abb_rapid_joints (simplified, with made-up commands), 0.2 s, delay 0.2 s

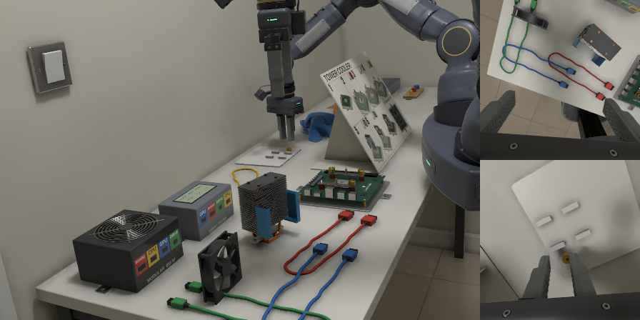R joints 31 51 20 80 -45 53 -42, 533 -359 61, 0 0 -100, 79 -61 0, 24. L joints -11 13 -15 88 -17 78 0, 443 302 343, 0 0 -100, 0 -100 0, 110. Torso joints 565. Base. Camera 320 1186 500, 22 -93 -31, -98 -20 -10
T_ROB_R: MoveAbsJ [30.8,50.6,20.1,80.1,-44.8,53.4,-42.4], v10, fine, tool0;
T_ROB_R: g_MoveTo 24.0;
T_ROB_L: MoveAbsJ [-10.6,13.2,-14.6,88.2,-17.1,78.3,-0.3], v10, fine, tool0;
T_ROB_L: g_MoveTo 110.0;
Set_torso [565.0];
Set_base [0.0,0.0,0.0];

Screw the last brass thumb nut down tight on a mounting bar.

T_ROB_R: MoveAbsJ [33.4,50.7,21.4,78.9,-45.2,54.1,-51.1], v60, fine, tool0;
Set_base [-0.1,0.1,0.0];
